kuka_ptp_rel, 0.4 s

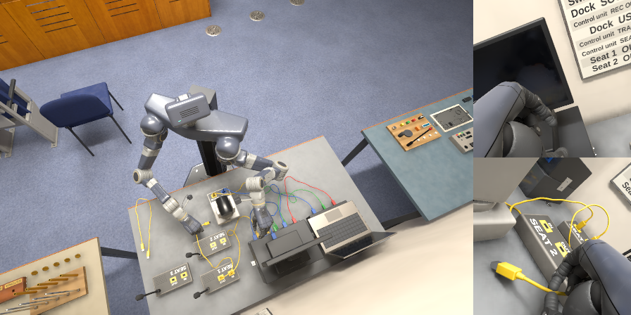R joints 11 46 -69 87 48 -51 -12, 461 152 43, 16 21 -96, 29 92 25, 0, tips 17 37 106, 19 51 108, 6 45 64, -11 43 57, -22 41 52. L joints 94 72 -47 121 51 -89 56, 412 472 315, 47 2 -88, -61 -72 -34, 16, tips 15 -25 124, 16 -69 125, 6 -43 74, -10 -40 66, -22 -39 59. Torso joints 550. Base. Camera 594 429 1477, -40 -14 -90, -32 95 0

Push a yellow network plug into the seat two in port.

R: PTP_REL {A1 13.80, A2 -5.36, A3 -5.17, A4 8.72, A5 1.63, A6 -2.58, A7 -5.93}
R: GRIP(0.4)
R: SET_index({index_x 0.0, index_y -1.0, index_z 0.1})
R: SET_little({little_x -0.6, little_y 0.0, little_z -1.3})
L: PTP_REL {A1 -0.02, A2 -0.02, A3 -0.03, A4 -0.16, A5 -0.02, A6 0.09, A7 -0.10}
L: GRIP(16.8)
